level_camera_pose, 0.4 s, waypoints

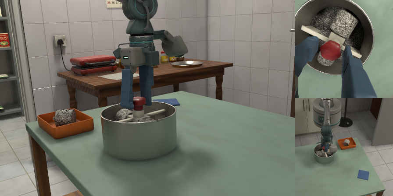R -17 204 785, 0 100 -1, 67 1 74, 57. Camera 1101, -1 24 97, 100 5 0
R496551446500600499567501574057

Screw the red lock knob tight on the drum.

R490551448501600499476501597057
